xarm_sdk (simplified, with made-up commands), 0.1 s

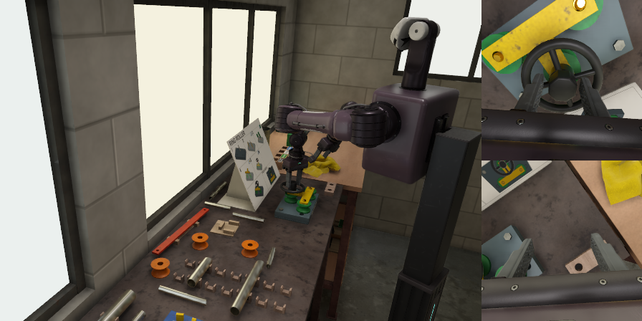R 519 -264 183, 47 -3 -88, -8 -100 -1, 76. L 498 -40 118, 0 1 -100, 18 98 1, 48. Base. Camera -395 1213 822, 65 -66 -37, -70 -71 4
right.set_servo_cartesian([518.6, -264.3, 183.1, -179.6, -28.2, -4.8])
right.set_gripper_position(587)
left.set_servo_cartesian([498.0, -40.2, 117.6, 179.3, -0.1, 169.7])
left.set_gripper_position(367)
base.move(0.0, 0.0, 0.0)

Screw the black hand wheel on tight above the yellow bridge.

right.set_servo_cartesian([518.5, -264.4, 183.0, -179.6, -28.2, -4.8])
left.set_servo_cartesian([498.1, -40.2, 117.7, 179.3, -0.1, 169.6])
left.set_gripper_position(236)
base.move(0.1, 0.1, 0.0)
